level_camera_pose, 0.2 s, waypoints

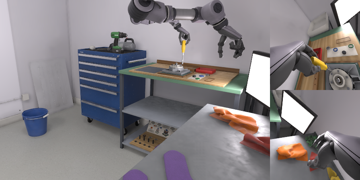R 443 124 1009, 0 100 0, 100 0 -2, 52, tips 15 13 125, 24 80 125, 5 80 125, -11 40 66, -27 38 59. L 412 133 1826, 1 100 3, -100 1 9, 20, tips 15 -27 124, 22 -63 125, 5 -62 125, -12 -43 56, -28 -40 50. Base. Camera 1243, 0 29 96, 100 -1 0
R611531502500600500600500498052t500500500i500500500m500500500r500500500l500500500 L603533707501600503400501509020t500500500i500500500m500500500r500500500l500500500 B500500500

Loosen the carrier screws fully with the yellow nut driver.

R611531502500600500600500498053t500501499i500500501m500501501 L603533708503600501417502556006t506462483i498522490m500517492
